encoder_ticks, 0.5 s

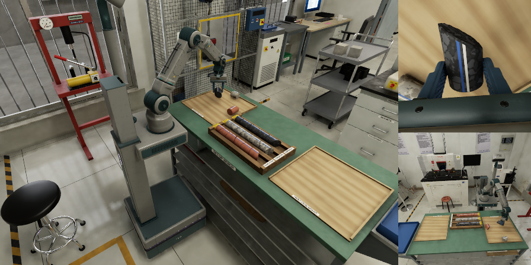R joints -11 36 7 96 -5 48 -36, 583 148 115, 1 1 -100, -83 55 0, 49. Torso joints 559. Base. Camera -337 -1060 886, 42 68 -60, 84 -54 -1
1928,2462,2129,3136,1986,2591,1634,49,559,0,0,2048

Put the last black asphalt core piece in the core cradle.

2043,2423,2027,3206,2067,2562,1782,38,559,0,0,2048
